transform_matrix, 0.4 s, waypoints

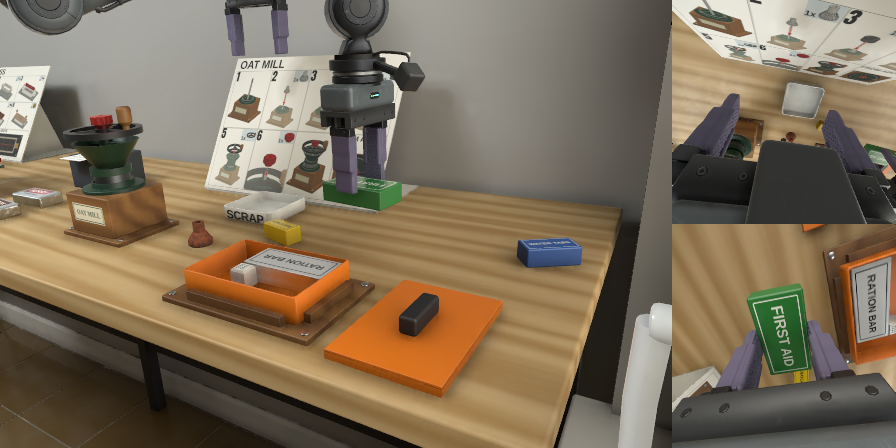R 355 -347 116, 0 0 -100, -99 13 0, 51. L 568 -13 285, 0 0 -100, 0 -100 0, 94. Base. Camera -223 -679 285, 79 51 -33, 53 -85 -5
right matrix: -0.132 -0.991 0.002 0.355 -0.991 0.132 0.000 -0.347 0.000 -0.002 -1.000 0.116; gripper: 0.051
left matrix: 1.000 0.000 -0.001 0.568 0.000 -1.000 -0.001 -0.013 -0.001 0.001 -1.000 0.285; gripper: 0.094
base: 0.000 0.000 0.000

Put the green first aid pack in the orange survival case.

right matrix: -0.018 -1.000 0.000 0.213 -1.000 0.018 0.001 -0.332 -0.001 0.000 -1.000 0.105; gripper: 0.045
left matrix: 1.000 0.000 0.000 0.568 0.000 -1.000 0.000 -0.013 0.000 0.000 -1.000 0.285
